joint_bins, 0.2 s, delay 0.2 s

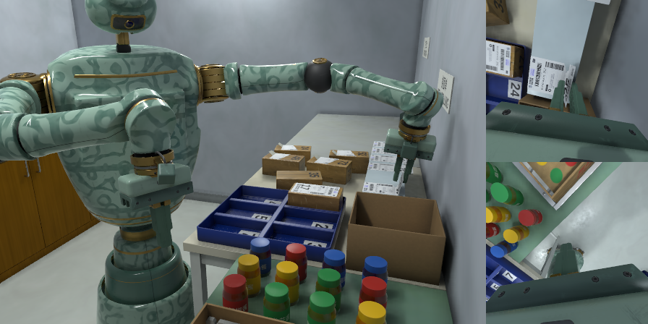R joints 92 13 -79 78 115 -116 -93, 558 -32 161, 9 2 -100, 25 -97 0, 0. L joints 111 62 -119 52 135 -111 157, 473 607 139, -23 7 -97, 72 68 -12, 11. Torso joints 290. Base. Camera 1140 -141 475, -87 39 -30, 42 91 -2

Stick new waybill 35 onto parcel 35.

128 128 128 128 128 128 128 0 128 128 128 128 128 128 128 0 128 128 128 128
